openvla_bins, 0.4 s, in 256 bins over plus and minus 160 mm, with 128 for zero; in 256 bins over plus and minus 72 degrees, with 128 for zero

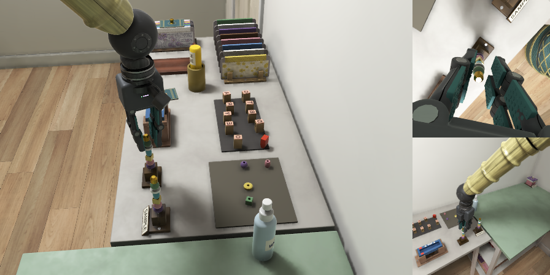R -126 -4 890, 2 78 63, -91 26 -31, 24. Base. Camera 691, -2 -78 -63

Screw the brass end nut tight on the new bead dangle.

133 124 132 126 64 76 55 128 128 128
